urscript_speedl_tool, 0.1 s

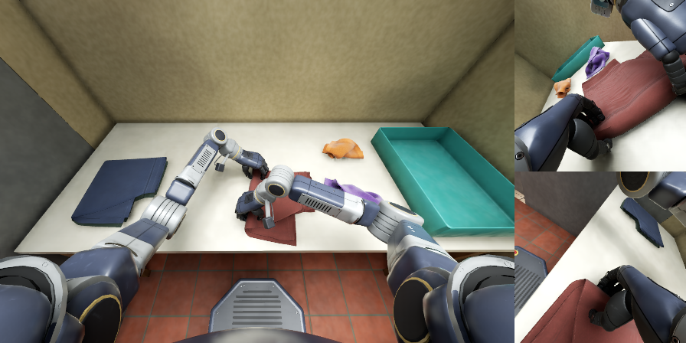R -19 602 259, 16 99 -2, -98 16 10, 36, tips 15 21 124, 21 72 125, 4 72 125, -12 70 122, -28 70 109. L -2 601 444, 18 98 -2, -98 18 10, 35, tips 15 -20 125, 21 -69 125, 4 -69 126, -13 -68 122, -28 -77 110. Base. Head 0 52. Camera 621, 0 79 62, 100 0 0

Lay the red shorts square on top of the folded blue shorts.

speedl(in_tool([-0.002, -0.019, 0.003, 0.12, -0.01, 0.01]), a=5) # right
rq_move(179) # right
set_thumb([0.000, 0.024, 0.000]) # right
set_index([0.000, -0.019, 0.000]) # right
set_middle([0.000, -0.009, 0.000]) # right
set_ring([0.000, -0.012, 0.001]) # right
set_little([0.000, -0.015, 0.000]) # right
speedl(in_tool([0.001, -0.011, 0.002, 0.07, -0.02, 0.00]), a=5) # left
rq_move(190) # left
set_thumb([0.000, 0.000, 0.000]) # left
set_index([0.000, 0.014, 0.000]) # left
set_middle([0.000, 0.014, 0.009]) # left
set_ring([0.000, 0.017, -0.010]) # left
set_little([-0.001, 0.017, 0.000]) # left
set_base([0.000, 0.000, 0.00])
set_head([0.00, 0.00])
